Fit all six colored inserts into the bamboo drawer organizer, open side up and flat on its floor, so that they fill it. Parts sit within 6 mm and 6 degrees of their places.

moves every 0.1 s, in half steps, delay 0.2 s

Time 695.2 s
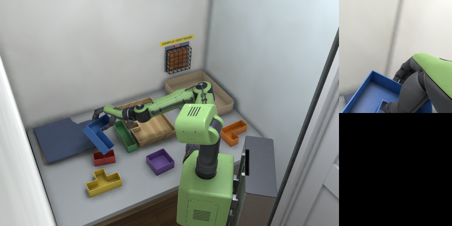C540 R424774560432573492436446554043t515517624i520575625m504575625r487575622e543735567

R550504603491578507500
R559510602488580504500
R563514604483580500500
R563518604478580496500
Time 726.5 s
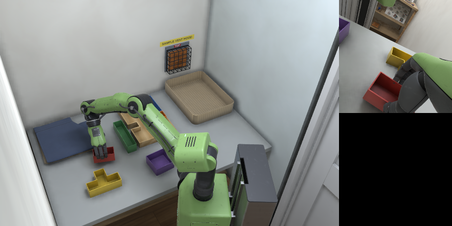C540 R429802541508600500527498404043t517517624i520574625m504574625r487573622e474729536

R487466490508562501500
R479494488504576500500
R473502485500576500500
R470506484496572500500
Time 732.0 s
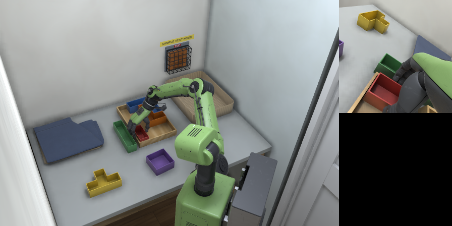C540 R470807578502600495413499450057t515509624i521581626m504581625r487580622e539725559

hold
R500488500498500499500t500494500i500508500m500510500r500508500
R498470499496500499500t500485500i500517500m500518500r500517500
R497454486494496500500t500478498i500518499m500523499r500523498
R494448461492492499500t500480495i500519494m500519496r500520496
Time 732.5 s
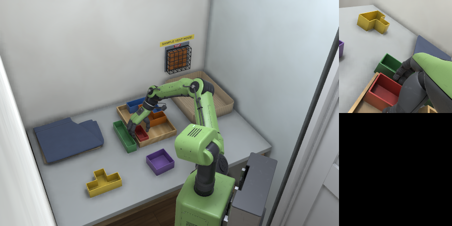C540 R470807578502600494413499450064t515507624i521586626m504586626r487586622e539725559

R493460431492488499500i500512495
R493480403493484497500
R497498387494482498500i500502499
R501504382499484497500
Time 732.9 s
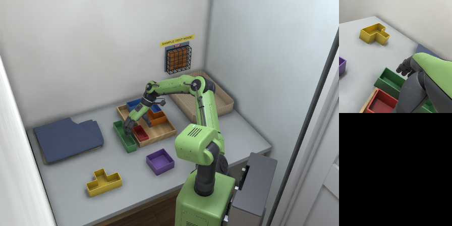C540 R468798571503599489416497446096t516483621i521610622m504611623r487611619e539719557

R509506383501484498500
R517506384501484498500
R523508391502488501500
R526508401504490501500
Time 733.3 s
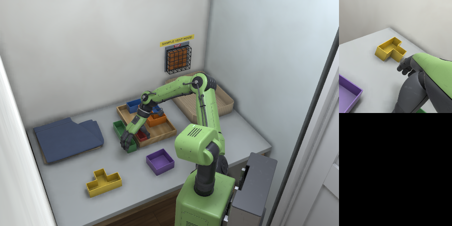C540 R469798547507599489423498436096t515482620i521611621m504612622r487613618e539712552

R527506418504492501500
R524504438504494501500
R515502463502496501500
R508502484
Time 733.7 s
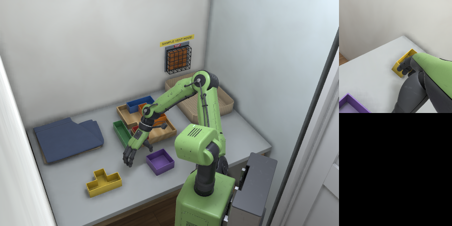C540 R474799527508599492429500430096t515482620i521611621m504612622r487613618e540706547

hold
hold
hold
hold
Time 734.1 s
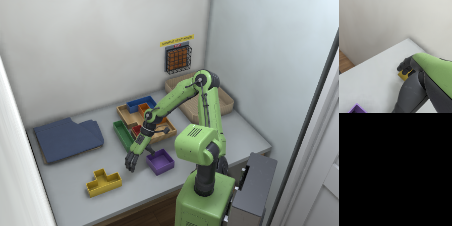C540 R476800522508599493430501429096t515482620i521611621m504612622r487613618e541704546

B500500498
B500500489
B500500472
B500500454
B500500443
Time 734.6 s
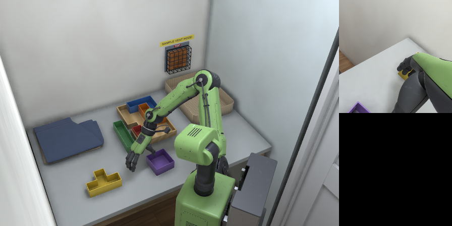C540 R477800523508599493429501430096t515482620i521611621m504612622r487613618e542704546

B500500442
B500500451
B500500467
hold
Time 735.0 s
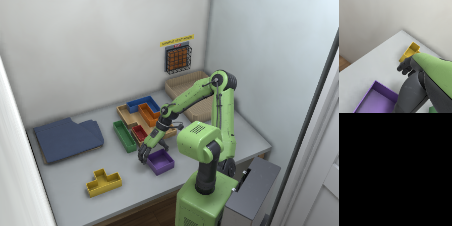C540 R492800533506599492419500442096t515482620i521611621m504612622r487613618e558704546

hold
hold
hold
hold
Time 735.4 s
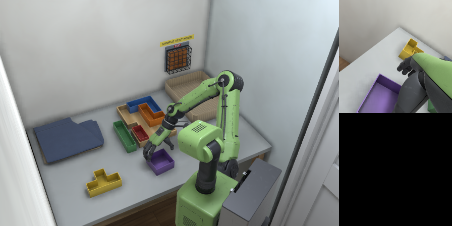C540 R496800535506599492416500445096t515482620i521611621m504612622r487613618e565704545

hold
R500522500
R502542501501500503500
R502548501501500503500
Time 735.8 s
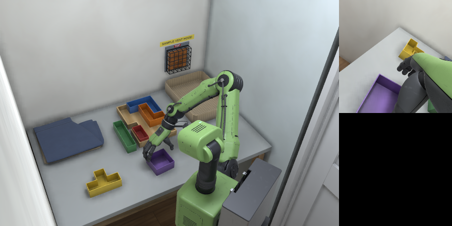C540 R495800535506599492416501445096t515482620i521611621m504612622r487613618e564704545

R502536501503500503500t500504502i500497502m500497502r500496502
R501518498t500505503m500496503r500495503
R501504498i500496503m500496503r500495503
Rt500504502i500495503m500495502r500495501
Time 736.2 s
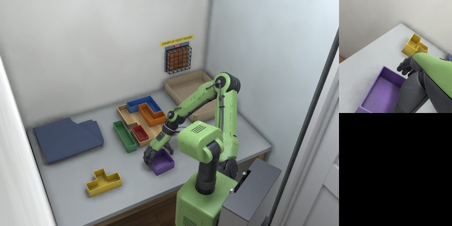C540 R496809535504600493416500445096t515483621i521610622m504611623r487611620e563709548

Rt500505502i500495502m500494501r500494500
Ri500495502m500495500r500495500
Rt500499500i500496501m500495500r500494500
Ri500501500m500495500r500494500
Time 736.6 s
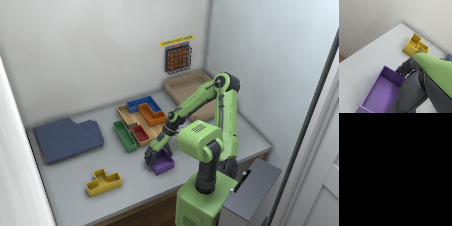C540 R496809535504600493416500445096t515488623i521604625m504604625r487603621e563709549

Rm500495500r500494500
Rm500495500r500500501
Rt499504501i500498501m499500500r500499500
Rt500520505i499489503m500497501r500498500
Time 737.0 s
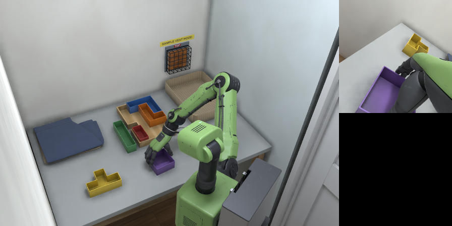C540 R496809535504600493416500445096t516485622i521604625m504599625r487598621e563709549

Rt500536505i499480504m500491500r500496500
Rt501547503i499475503m500485500r501492501
R500498500
R498480499498500499500
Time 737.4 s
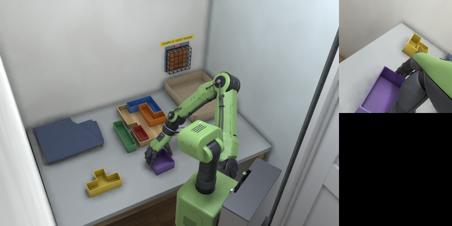C540 R496809535504600493416500445095t516489623i521600626m504598625r487598621e563709549

R497456501497500497500
R497428503497500497500t500545502r500492501
R496412509497500497500
R495422545494500498500
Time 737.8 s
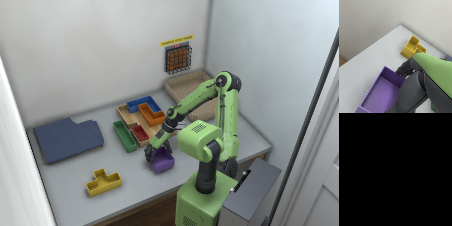C540 R496805535505600492416500445094t516489624i521599626m504598626r487598621e563707547

R495448584492502499500
R499474613491504501500
R505490620493504502500
R514498619497506503500t499544502i500478502m501486499
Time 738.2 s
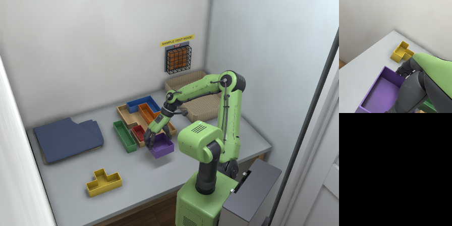C540 R494789547506599488416499446094t516489624i520599626m503598626r487597622e566703543

R522500616499508502500
R528506616502510501500
R534510612504512500500
R536514602506512500500
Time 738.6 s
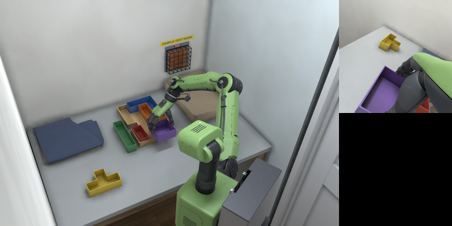C540 R498788571504599485414496450094t516489623i521598626m504598625r487597622e566712551

R537516587506510500500t498544502m501486500
R531516568507508498500
R522512549507506498500
R511506526504504500500
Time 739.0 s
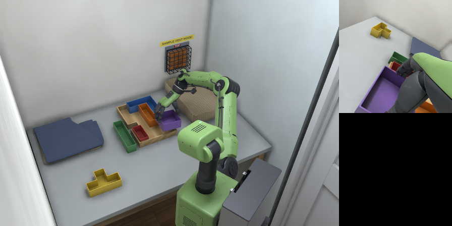C540 R506791591502599487410496457094t516489623i521598626m504598625r487597622e565720556

R503500510
hold
hold
B500500501
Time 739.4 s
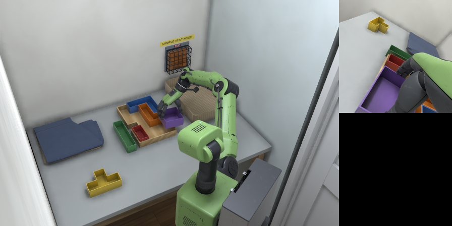C540 R508792596502599489409497459094t516489623i521598626m504598625r487598622e565723557

B500500509
B500500520
R498500499 B500500526
R496500499 B500500519
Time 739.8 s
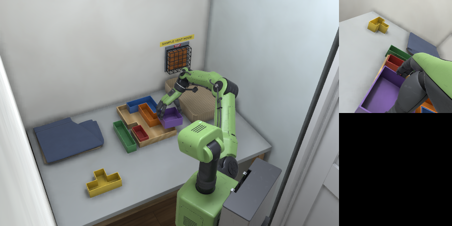C540 R506792595502599490409498458094t516489623i521598626m504598625r487598622e564723557

R500500500
Rt497543503r501492501
hold
hold
